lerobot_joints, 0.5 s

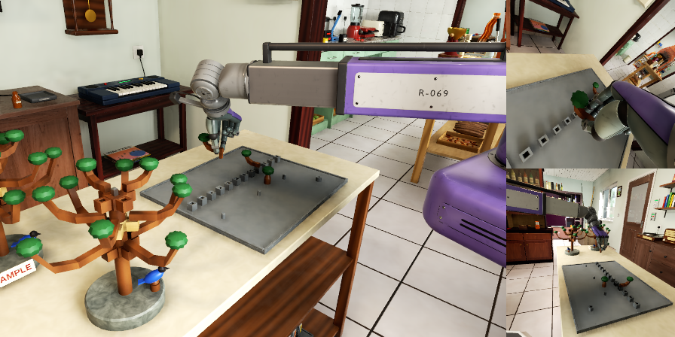R joints -34 85 154 -38 -82 88, 658 280 161, 1 -1 -100, 65 -76 1, 7, tips 16 38 122, 24 60 122, 7 59 123, -8 28 65, -17 31 57. Torso joints 706. Base. Camera -132 765 531, 72 -55 -42, -59 -81 5
{"j1.pos": -34.2, "j2.pos": 85.0, "j3.pos": 153.9, "j4.pos": -37.9, "j5.pos": -82.1, "j6.pos": 88.0, "grip.pos": 8, "thumb_x.pos": 15.6, "thumb_y.pos": 37.7, "thumb_z.pos": 121.7, "index_x.pos": 23.7, "index_y.pos": 60.4, "index_z.pos": 122.3, "middle_x.pos": 6.6, "middle_y.pos": 59.3, "middle_z.pos": 123.0, "ring_x.pos": -8.2, "ring_y.pos": 28.1, "ring_z.pos": 64.6, "little_x.pos": -17.1, "little_y.pos": 30.8, "little_z.pos": 56.8, "t1.pos": 706.4, "forward.pos": 0.0, "left.pos": 0.0, "turn_left.pos": 0.0}

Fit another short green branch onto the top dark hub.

{"j1.pos": -46.1, "j2.pos": 91.3, "j3.pos": 138.4, "j4.pos": -36.6, "j5.pos": -80.6, "j6.pos": 76.0, "grip.pos": 0, "thumb_x.pos": 17.2, "thumb_y.pos": 54.1, "thumb_z.pos": 115.0, "index_x.pos": 22.6, "index_y.pos": 53.2, "index_z.pos": 120.6, "middle_x.pos": 5.9, "middle_y.pos": 49.7, "middle_z.pos": 118.2, "ring_x.pos": -8.6, "ring_y.pos": 28.1, "ring_z.pos": 63.0, "little_x.pos": -16.3, "little_y.pos": 30.4, "little_z.pos": 58.3, "t1.pos": 706.4, "forward.pos": 0.1, "left.pos": -0.2, "turn_left.pos": 0.0}
